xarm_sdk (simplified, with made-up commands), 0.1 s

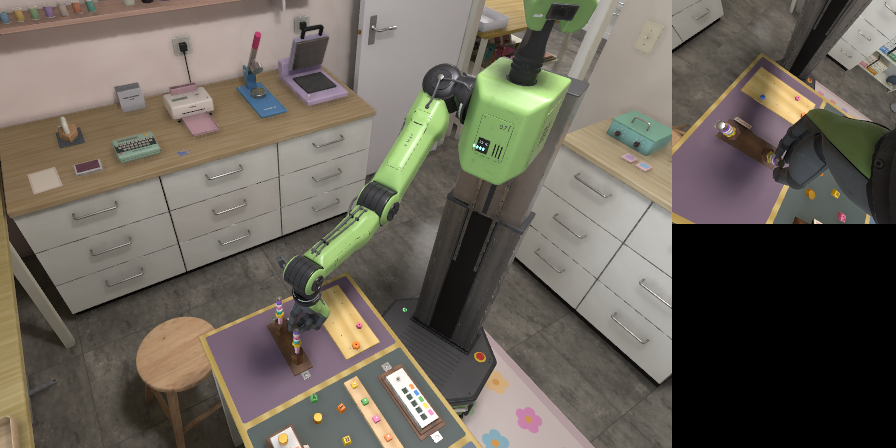R 622 -191 951, 45 -21 -87, -81 31 -50, 14, tips 15 30 124, 23 59 125, 6 58 125, -10 40 66. Base. Camera 1085 235 1925, -58 -42 -70, -62 79 5
arm.set_servo_cartesian([622.1, -190.8, 950.5, -149.9, -1.6, -112.2])
arm.set_gripper_position(120)
arm.move_thumb(14.7, 30.2, 123.9)
arm.move_index(23.5, 59.4, 125.4)
arm.move_middle(6.3, 58.1, 125.0)
arm.move_ring(-9.8, 40.1, 66.1)
base.move(0.0, 0.0, 0.0)

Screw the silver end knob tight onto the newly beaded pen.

arm.set_servo_cartesian([622.5, -189.5, 949.9, -147.5, -2.0, -133.8])
arm.set_gripper_position(68)
arm.move_thumb(14.7, 33.2, 123.9)
arm.move_index(23.5, 57.4, 125.4)
arm.move_middle(6.3, 56.3, 124.3)
arm.move_ring(-10.8, 40.1, 66.1)
